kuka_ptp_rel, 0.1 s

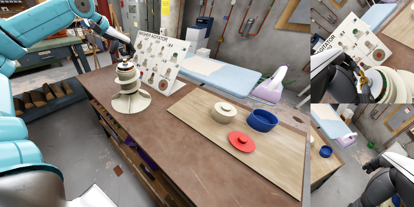R joints 153 65 -76 97 100 -115 35, 397 -368 421, 0 0 -100, 100 0 0, 96, tips 15 -12 123, 21 106 124, 4 106 125. L joints 145 76 -112 94 100 -72 2, 530 434 220, -1 1 -100, -96 26 1, 13, tips 18 -27 107, 17 -67 108, 6 -44 74. Torso joints 207. Base. Head 33 42. Camera 182 46 426, 62 41 -67, 55 -84 0

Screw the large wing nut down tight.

R: PTP_REL {A1 -0.09, A2 0.11, A3 -0.03, A4 0.14, A5 0.00, A6 0.09, A7 0.02}
L: PTP_REL {A1 -2.56, A2 -2.57, A3 0.96, A4 -6.50, A5 7.52, A6 -3.45, A7 -15.22}
